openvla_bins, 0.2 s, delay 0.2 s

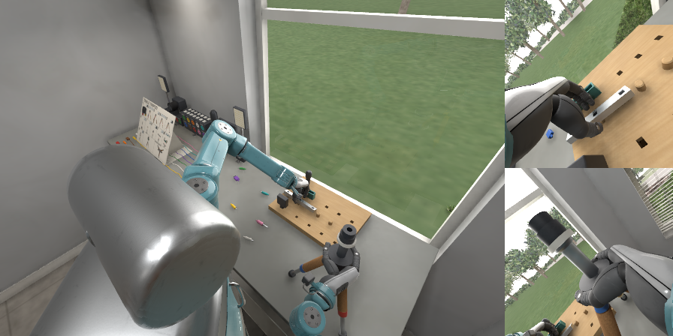R 247 229 680, 10 -58 81, 100 3 -9, 35, tips 15 21 123, 23 75 125, 6 68 124. L 213 135 1059, 7 76 65, -72 49 -50, 38, tips 15 -21 124, 24 -73 125, 6 -73 125. Base. Camera 863, -6 -76 -65

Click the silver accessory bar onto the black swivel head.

128 128 128 128 128 128 53 128 128 128 128 128 128 128 128 128 127 132 129 128 128 128 97 128 127 128 128 129 128 128 129 128 128 128 128
